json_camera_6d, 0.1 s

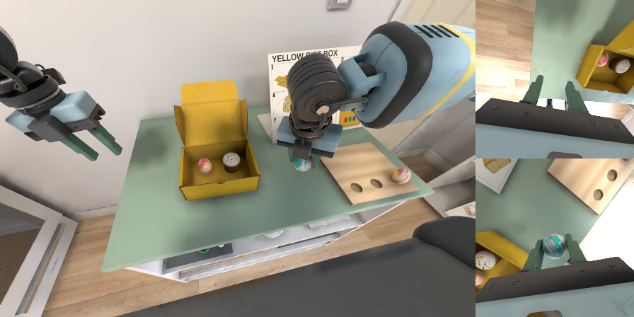R 165 4 409, 26 51 82, 86 27 -44, 42. L -296 -15 360, 14 61 78, 97 -23 1, 44. Base. Head -12 50. Camera 452, 0 -64 -77
{"right": {"position": [0.165, 0.004, 0.409], "rotation": [0.443, -0.819, 0.365, 0.858, 0.270, -0.437], "gripper": 0.042}, "left": {"position": [-0.296, -0.015, 0.360], "rotation": [-0.192, -0.757, 0.624, 0.972, -0.235, 0.015], "gripper": 0.044}, "base": [0.000, 0.000, 0.000], "head": [-0.210, 0.872]}

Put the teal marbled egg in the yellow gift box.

{"right": {"position": [0.102, 0.003, 0.406], "rotation": [0.324, -0.802, 0.501, 0.928, 0.167, -0.333], "gripper": 0.040}, "left": {"position": [-0.296, -0.016, 0.359], "rotation": [-0.192, -0.758, 0.623, 0.972, -0.235, 0.014], "gripper": 0.044}, "base": [0.000, 0.000, 0.000], "head": [-0.212, 0.871]}
